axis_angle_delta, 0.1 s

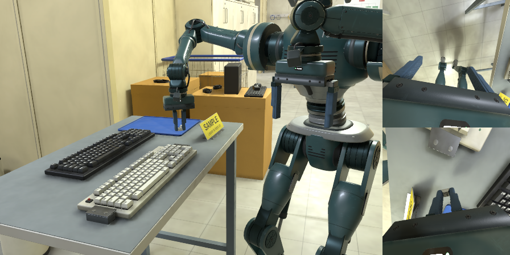R 307 -406 61, -1 0 -100, 83 -55 -1, 17. L 489 170 228, 0 0 -100, 0 -100 0, 110. Base. Camera 1171 509 419, -68 -68 -28, -70 72 -3

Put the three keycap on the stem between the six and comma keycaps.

right position: 1.4 1.4 0.1; rotation: 0.05 -0.08 1.00 6.5; gripper: 1.4
left position: 0.0 0.0 0.0
base: 0.0 0.0 0.0
